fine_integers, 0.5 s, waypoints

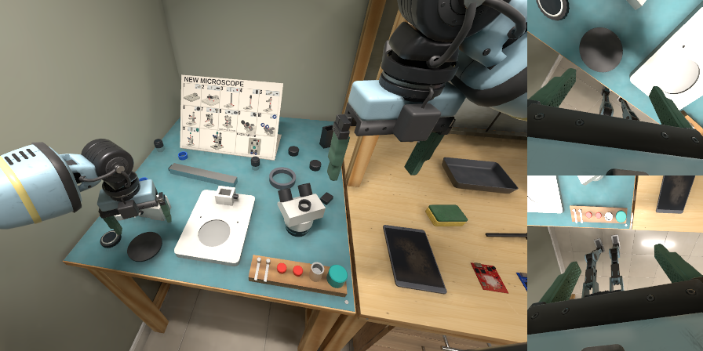R 386 -194 417, 0 0 -100, 0 -100 0, 110. L 537 260 135, 0 0 -100, 21 -98 0, 110. Base. Head -6 43. Camera 138 -8 652, 72 -7 -69, -10 -100 0
38586,-19448,41677,-31375,3,-46,11000,53699,25985,13476,31232,3282,-8,11000,0,0,0,-998,7578

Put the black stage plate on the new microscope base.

38562,-19468,41675,-31376,3,-44,11000,54206,29419,5460,31118,4136,32,11000,-10,12,0,-998,7578
